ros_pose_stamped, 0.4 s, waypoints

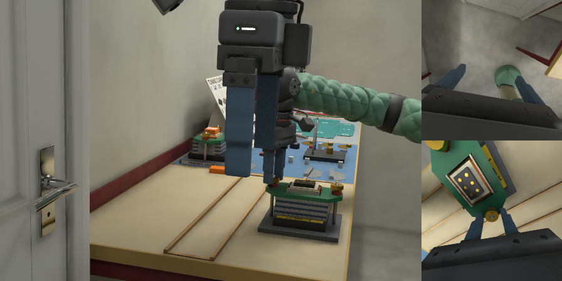R 691 -237 108, 0 0 -100, 33 94 0, 38. L 605 470 320, 0 0 -100, 0 -100 0, 110. Base. Camera 513 951 422, 26 -95 -19, -96 -28 4
right_pose: {position: {x: 0.6910, y: -0.2366, z: 0.1085}, orientation: {x: -0.168, y: -0.986, z: -0.001, w: 0.001}}
right_gripper: {position: 0.0383}
left_pose: {position: {x: 0.6054, y: 0.4698, z: 0.3201}, orientation: {x: 1.000, y: 0.000, z: -0.001, w: 0.001}}
left_gripper: {position: 0.1100}
base: {forward: 0.0000, left: 0.0000, turn_left: 0.000}

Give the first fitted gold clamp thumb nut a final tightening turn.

right_pose: {position: {x: 0.6906, y: -0.2365, z: 0.1085}, orientation: {x: -0.213, y: -0.977, z: -0.001, w: -0.002}}
right_gripper: {position: 0.0003}
left_pose: {position: {x: 0.6051, y: 0.4695, z: 0.3204}, orientation: {x: 1.000, y: 0.000, z: 0.000, w: 0.000}}
